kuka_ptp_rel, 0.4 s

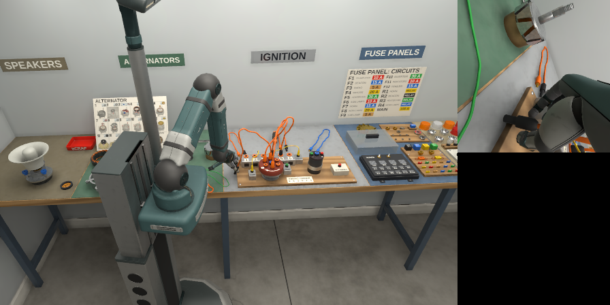R joints -72 46 127 -42 -37, 224 471 904, 43 15 -89, -18 98 7, 14, tips 15 26 124, 15 67 125, 6 44 74. Torso joints 745. Base. Camera 383 -771 1895, -13 80 -58, 99 14 -2

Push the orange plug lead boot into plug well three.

PTP_REL {A1 -0.02, A2 0.15, A3 -0.12, A4 -0.02, A5 0.01}
GRIP(7.9)
SET_thumb({thumb_x 0.8, thumb_y 4.3, thumb_z 0.1})
SET_index({index_x 0.1, index_y -4.1, index_z 0.0})
